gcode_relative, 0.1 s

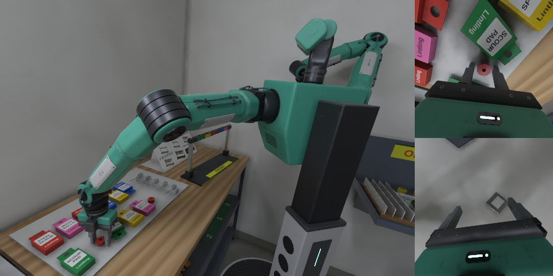R 361 -284 552, 25 -78 -57, 25 63 -74, 110. L -11 781 25, 0 0 -100, -36 -93 0, 43. Base. Camera -608 605 608, 91 -27 -31, -25 -96 9

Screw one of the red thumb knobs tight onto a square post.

T2 G91 G1 X0.0 Y0.0 Z0.0 A0.0 B0.0 C0.0 S2.6
